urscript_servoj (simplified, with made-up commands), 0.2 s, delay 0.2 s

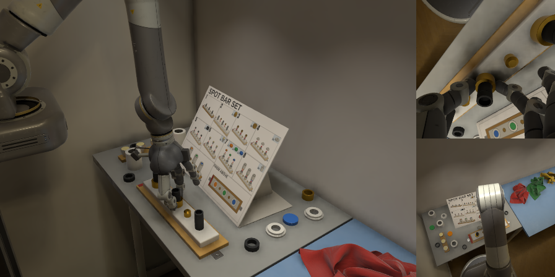R joints 4 42 -15 137 -47 -9 -8, 403 -133 58, 10 -10 -99, 71 70 0, 30, tips 0 -28 176, 30 95 176, 0 25 178, -30 94 176. Torso joints 869. Camera 76 -922 664, 43 78 -45, 87 -49 -2
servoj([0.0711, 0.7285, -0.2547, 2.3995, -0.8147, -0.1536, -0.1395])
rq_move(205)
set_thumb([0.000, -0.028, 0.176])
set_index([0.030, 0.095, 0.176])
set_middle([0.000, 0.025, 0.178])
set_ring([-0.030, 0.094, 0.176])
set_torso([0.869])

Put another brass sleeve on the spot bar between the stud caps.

servoj([0.0698, 0.7290, -0.2553, 2.3994, -0.8139, -0.1535, -0.1394])
rq_move(181)
set_thumb([0.000, -0.036, 0.176])
set_index([0.030, 0.108, 0.169])
set_middle([0.000, 0.033, 0.178])
set_ring([-0.030, 0.108, 0.169])
